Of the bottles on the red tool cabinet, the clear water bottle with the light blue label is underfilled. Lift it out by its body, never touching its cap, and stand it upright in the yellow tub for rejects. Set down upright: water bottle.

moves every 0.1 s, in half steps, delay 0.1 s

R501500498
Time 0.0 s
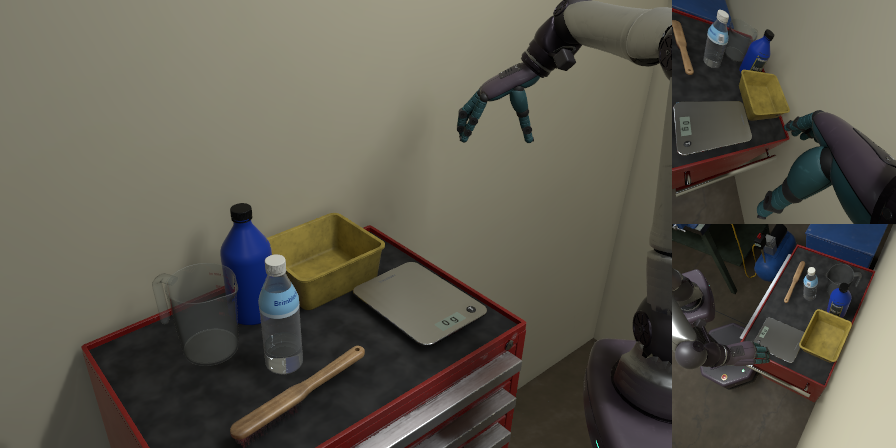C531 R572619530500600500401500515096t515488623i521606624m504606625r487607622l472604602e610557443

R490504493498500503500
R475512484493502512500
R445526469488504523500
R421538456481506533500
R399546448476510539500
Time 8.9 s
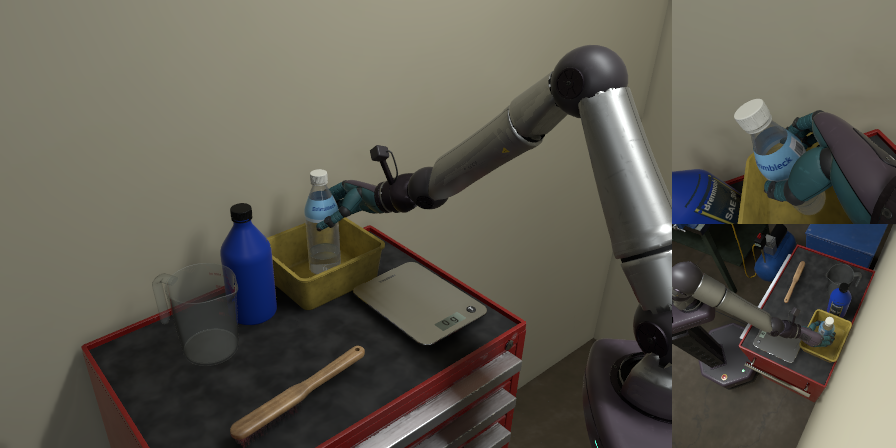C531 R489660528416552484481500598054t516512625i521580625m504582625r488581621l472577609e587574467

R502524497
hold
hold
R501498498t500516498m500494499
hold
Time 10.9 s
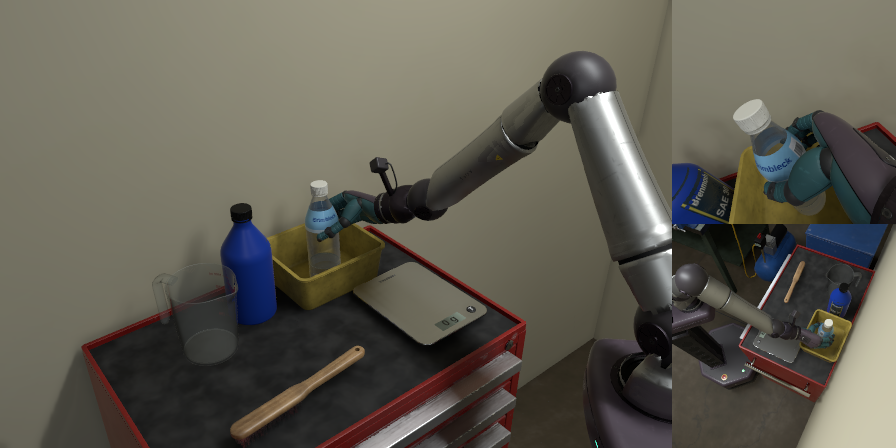C531 R489664528416552484482501598058t516509625i521581626m504584625r488582621l472578609e584576469

Rt500489500i500514500m500513500r500513500l500518498
Rt500488500m500511500r500512500l500517497
Rt500492500m500507500
Rt499498500
R508494499
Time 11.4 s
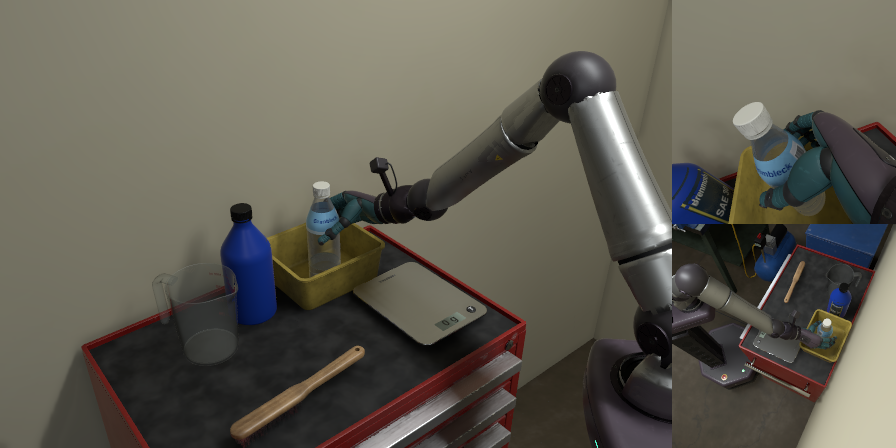C531 R489665528416552484482501598083t516497625i521595626m504595626r488595621l473594607e584576469

R519488502
R538476506
R556464509
R574450510500506500500
R587442510500514500500
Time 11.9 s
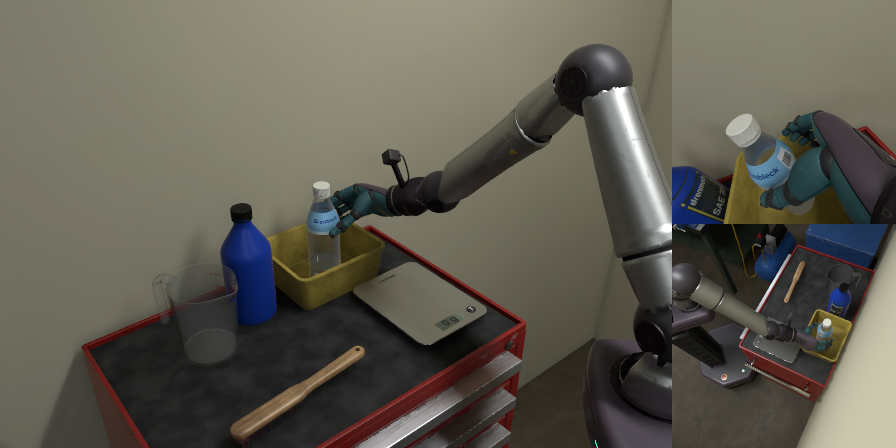C531 R496660530416552485482501598082t515498625i521595626m504595626r488595621l473594607e589573468

R592434504500522500500e546446435
R591432498500526500500e540446423
R582434494500526500500e534452421
R570442492500524500500e526460425
R552454494500518500500e520472440
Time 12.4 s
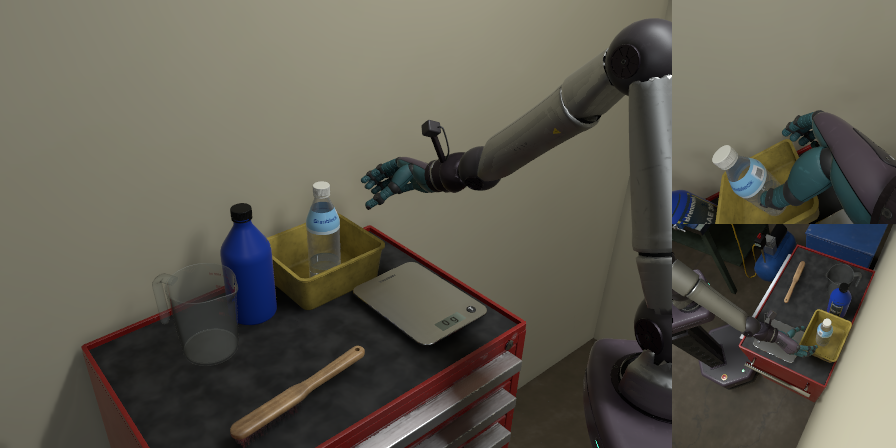C531 R516646531415552500500501600082t515498625i521595626m504595626r488595621l473594607e599562454

R536468495500512500500e514482458
R520482497500508500500e508490476
hold
hold
R501498498
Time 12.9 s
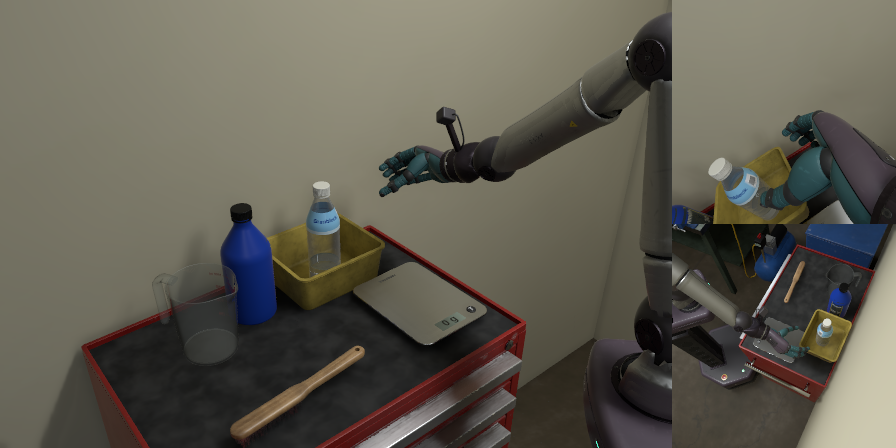C531 R522640531415552507508501600082t515498625i521595626m504595626r488595621l473594607e602558444

hold
hold
hold
hold
hold
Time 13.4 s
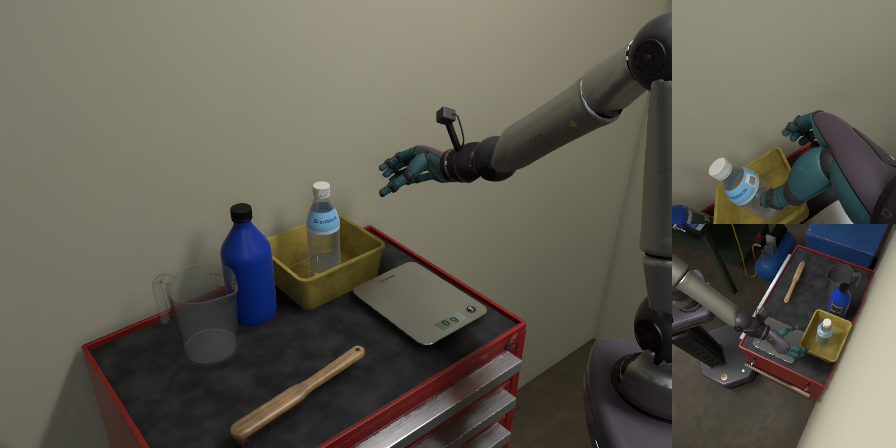C531 R522640530415552507508501600082t515498625i521595626m504595626r488595621l473594607e602558444

hold
hold
hold
hold
hold
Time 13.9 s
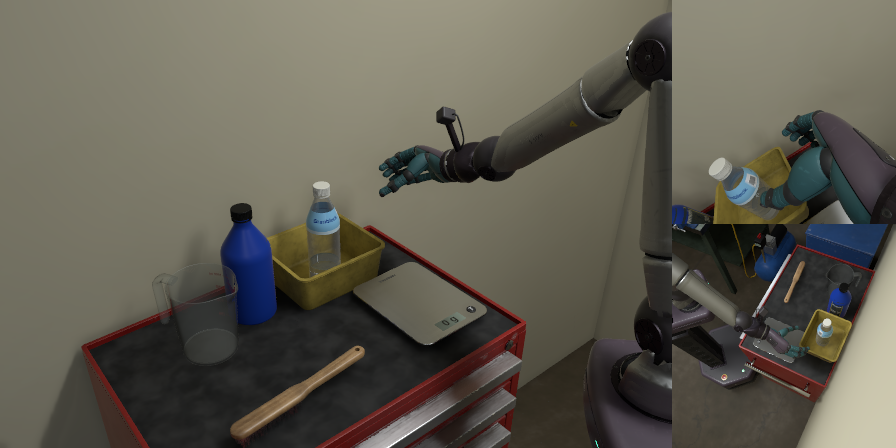C531 R522640530415552507508501600082t515498625i521595626m504595626r488595621l473594607e602558444

done
